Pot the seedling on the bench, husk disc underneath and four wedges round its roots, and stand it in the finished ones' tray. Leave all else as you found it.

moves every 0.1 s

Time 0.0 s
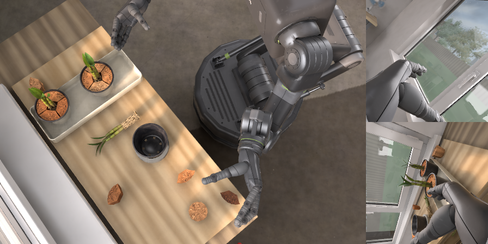C573 R458772399520483404413541475096t515488623i521606624m504606625r487607622l472604602e519821490 L520733273420495440441519578096t515512623i521394624m504394625r487393622l472396602e562816333

R500499501 L500499501
R501496501e498495505 L501496501e491498507
R501489501e494485514 L502489501e477492521
R501480501500500501500e493473520 L502480502499500501500e469482531
R501474502e492466520 L502474502e467473533
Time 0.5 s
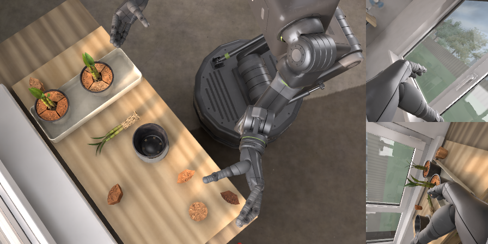C573 R458766399520483404412541475096t515488623i521606624m504606625r487607622l472604602e516815494 L521727273420495440441519578096t515512623i521394624m504394625r487393622l472396602e554812339

R501471501e492465517 L502471502e468467528
R501474501e495467513 L501474501e476468524
R500477500e497469511 L500477500e483469521
R501480500e499471509 L500480500e488471520
R500480500e500472508 L500480500e490472519
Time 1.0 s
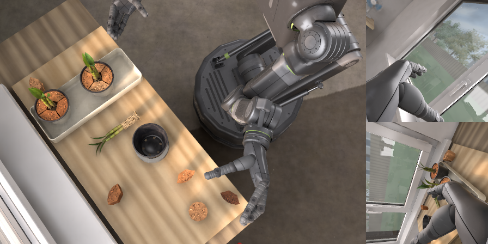C573 R458754399520483404412541475096t515488623i521606624m504606625r487607622l472604602e514798501 L521714273420495440441519578096t515512623i521394624m504394625r487393622l472396602e543796352

R500480500e499472508 L500479500e489470518
R500480500e498471509 L500479500e488469518
R499481500e498471509 L499481500e488469520
R499485500e500472509 L499485500501500499500e491471522
Re501477509 L499492500e493476522
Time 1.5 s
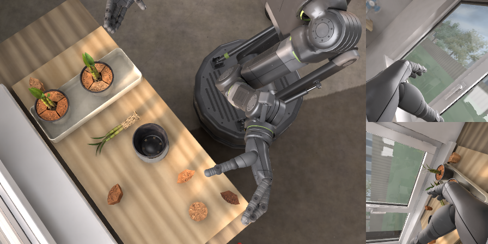C573 R458745399520483404412541475096t515488623i521606624m504606625r487607622l472604602e513783505 L520705273420496440441519578096t515512623i521394624m504394625r487393622l472396602e537780362

R501498500500500499500 Le495487515
R501500500
hold
hold
hold
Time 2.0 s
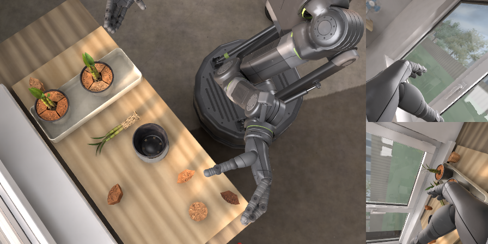C573 R458745399520483404413542475096t515488623i521606624m504606625r487607622l472604602e513780507 L520705273420496440441519578096t515512623i521394624m504394625r487393622l472396602e536777366

hold
R500497500499500499500
R500494500496500498500e499500501
R500490499493500495500e498500500
R501487498490500492500e499500499
R501482498486500489500e499501497
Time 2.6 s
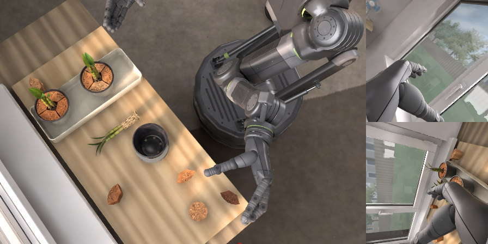C573 R458741399518472406416545471096t515488623i521606624m504606625r487607622l472604602e513780506 L520705273420496440441519578096t515512623i521394624m504394625r487393622l472396602e536777366

R500478499483499486500e499501496
R499475500480498482500e499501495
R497472501477498479500e499501494
R496471504474497477500e498502494
R494469507471495474500e498502493
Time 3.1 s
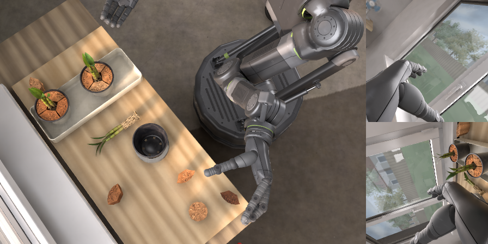C573 R456727400505435424434555449096t515488623i521606624m504606625r487607622l472604602e512781504 L520705273420496440441519578096t515512623i521394624m504394625r487393622l472396602e536777366

R491470510468494472500e498502493
R489471513466492470500e498501492
R486474516464490467500e498502492
R484478518461488465500e498502491
R482483519459487465500e498502490
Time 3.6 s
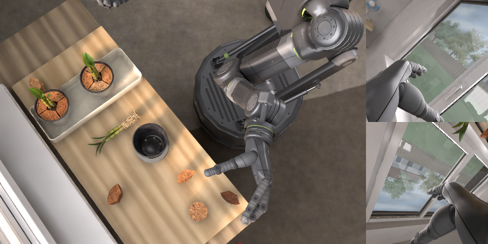C573 R448712409467410473474536411096t515488623i521606624m504606625r487607622l472604602e511782500 L520705273420496440441519578096t515512623i521394624m504394625r487393622l472396602e536777366

R480489521457485465500e498502490
R479495521456484465500e497501490
R478502520455483465500e498502490
R478508518453483465500e498501488
R480515516451484467500e498502488
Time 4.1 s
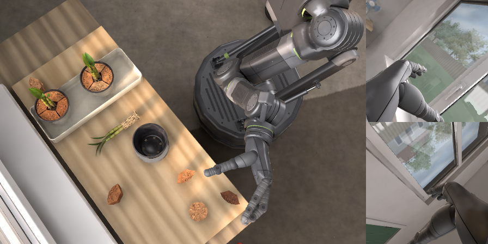C573 R434713421417447518503463407096t515488623i521606624m504606625r487607622l472604602e510783494 L520705273420496440441519578096t515512623i521394624m504394625r487393622l472396602e536777366

R481520513449485468500e497501488
R483524510449486469500e497501488
R486527507450488471500e498501489
R490531505450490473500e499501489
R493532502451493475500e498501489
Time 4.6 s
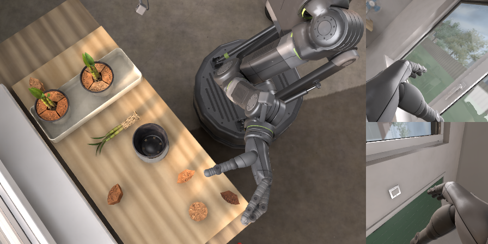C573 R425729426402516512481406472096t515488623i521606624m504606625r487607622l472604602e509783489 L520705273420496440441519578096t515512623i521394624m504394625r487393622l472396602e536777366

R496532500453496476500e498501488
R499532499455499477500e497500488
R503531498458502479500e498499489
R505531497461504480500e498500490
R507529497465506481500e498500490
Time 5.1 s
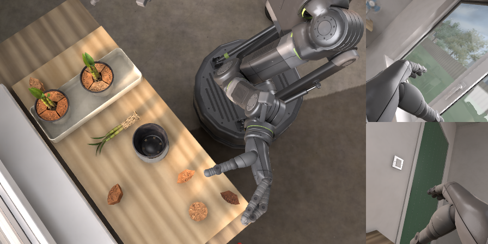C573 R425748424416552482446428543096t515488623i521606624m504606625r487607622l472604602e508784483 L520705273420496440441519578096t515512623i521394624m504394625r487393622l472396602e536777366

R509527498468508482500e498500491
R510524498471509484500e498499492
R511522498475509486500e498499493
R511520498479509488500e498499493
R511517498482509489500e498499494
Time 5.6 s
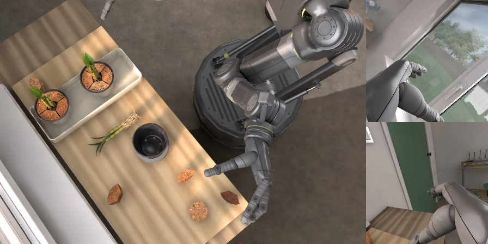C573 R431761422427559465442474577096t515488623i521606624m504606625r487607622l472604602e507783479 L520705273420496440441519578096t515512623i521394624m504394625r487393622l472396602e536777366

R510515499485509490500e499499494
R509512500489507492500e499499495
R508509500491506494500e499500497
R506505500494504496500e499500497
R504503500496503497500e499499498
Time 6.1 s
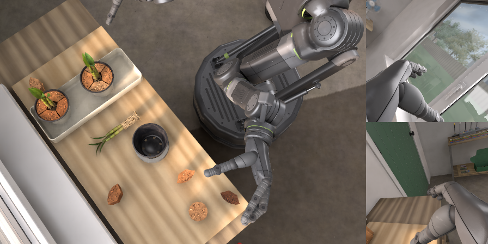C573 R435768421431561462450498587096t515488623i521606624m504606625r487607622l472604602e507783477 L520705273420496440441519578096t515512623i521394624m504394625r487393622l472396602e536777366

Re499499499
hold
hold
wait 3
R501498501
hold
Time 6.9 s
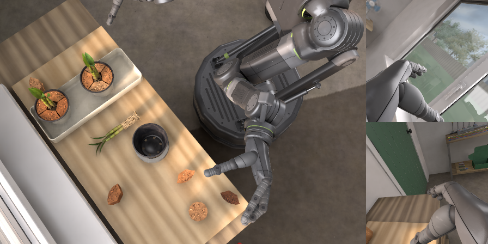C573 R436768421431561462451500587096t515488623i521606624m504606625r487607622l472604602e507783477 L520705273420496440441519578096t515512623i521394624m504394625r487393622l472396602e536777366

hold
hold
R516502501499497504500
R532506500498494508500
R546511500497494509500 L501499501
R551514500497495508500
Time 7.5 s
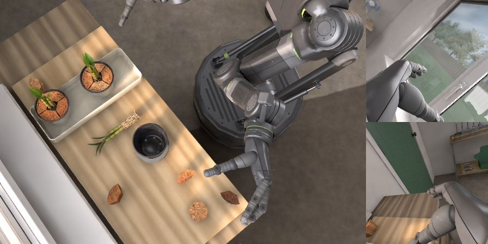C573 R447770421429555456446498584096t515488623i521606624m504606625r487607622l472604602e515788483 L520705273420496440441519578096t515512623i521394624m504394625r487393622l472396602e536777366

R553513499500500501500e540517502
R549509499502505493500e533514480
R540505498503506490500e524510474
R528503498502505492500e519507478
R514501499e512504485
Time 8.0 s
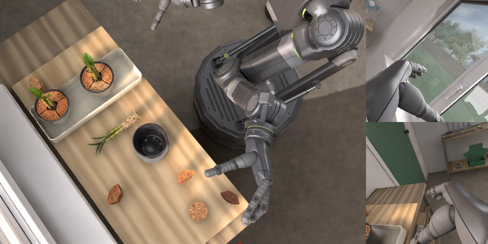C573 R469775420431560461450500587096t515488623i521606624m504606625r487607622l472604602e530794478 L520705273420496440441519578096t515512623i521394624m504394625r487393622l472396602e536777366

Re505502494
R500500501501500499500
hold
hold
B502500504
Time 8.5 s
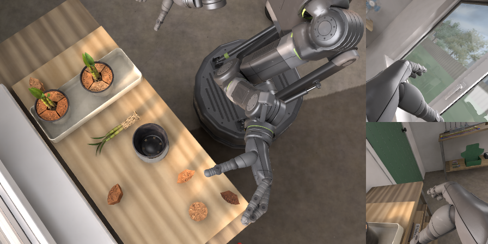C573 R471775420431562462451500587096t515488623i521606624m504606625r487607622l472604602e531794476 L520705273420496440441519578096t515512623i521394624m504394625r487393622l472396602e536777365

B506499517
B512497534
B518496549
B522495559
B523495563
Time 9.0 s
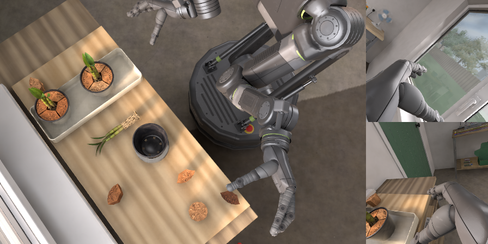C573 R465775405437562452439500579096t515488623i521606624m504606625r487607622l472604602e517794468 L535705265429496430430519569096t515512623i521394624m504394625r487393622l472396602e537777359

B522495562
B520496556
B516497545
B510498529
hold
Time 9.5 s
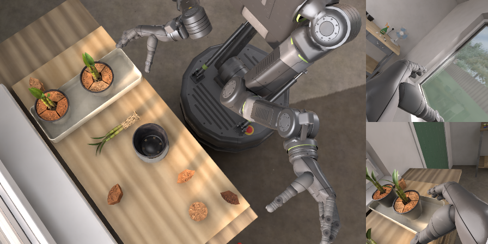C573 R461775382448562442425500567096t515488623i521606624m504606625r487607622l472604602e501794455 L555706258443496418419519555096t515512623i521394624m504394625r487393622l472396602e541777351

hold
L502498502
hold
hold
hold
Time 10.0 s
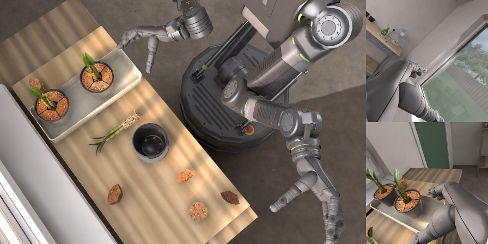C573 R461775382448562441425500567096t515488623i521606624m504606625r487607622l472604602e501794455 L556705259444496418418519555096t515512623i521394624m504394625r487393622l472396602e541777351

Lm500501500
Li498500500m500515500r500508501l500501501
Li496500500m500547485r500538496l502520507
Li495500500m501554465r502563471l505552498
Lm502540454r502552451l507562471
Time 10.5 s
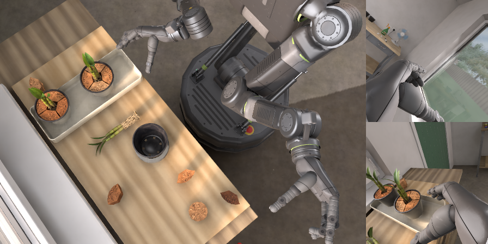C573 R461775382448562441425500567096t515488623i521606624m504606625r487607622l472604602e500794455 L556705259444496418418519555080t515512623i517394624m504440609r487435615l474421609e541777351

Li498500500m502517465r502525452l505540452
Lr501504474
Ll500499483
Ll501500498
L496505501500503498500t500495501i500505501r500500498l500500498e514510499
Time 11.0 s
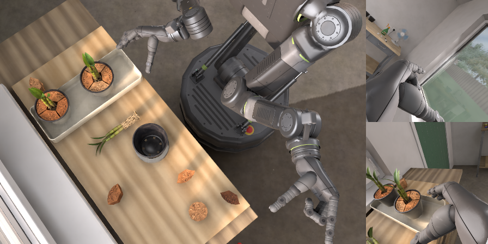C573 R461775382448562441425500567096t515488623i521606624m504606625r487607622l472604602e500794455 L556705259444496418418519555072t515512623i515394624m506457575r490460567l479461561e541777351

L490517501501509495500t500489502i500511502e539525497
L486526500502514492500t500488501i500508501r500500499l500499498e562534495
L484531500502516490500t500495500i500506500e574533495
L483532500502517489500t500497500i500504500e579525495
L482532499502518489500t500497500i500504500e571516496
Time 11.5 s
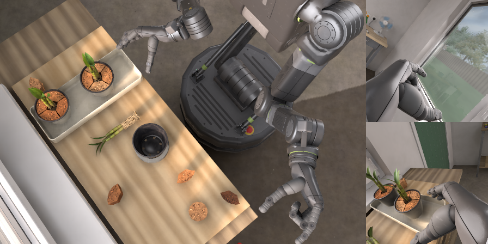C573 R461775382448562441425500566096t515488623i521606624m504606625r487607622l472604602e500794455 L549719259427507432436528572054t515501624i516407625m506457575r490460566l479461559e570791349

L482529499502518490500t500481501i500518501m500500498r500499498l500500498e559508497
L482528499502517490500t500498500i500503500m500499500r500499500l501500500
L483527499502517490500i500496499r500500501l500500501
L483526498502518489500m500500501
L484525497502518490500
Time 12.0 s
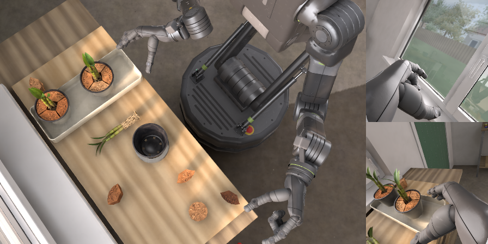C573 R461775382448562441425500566096t515488623i521606624m504606625r487607622l472604602e500794455 L539735259412524459468534588048t515496625i515410625m506456574r490460566l478461560e597792346

L485524497501517490500
L485523497501517490500
L485521497502517490500
L485520496502517490500
L486519496502517490500
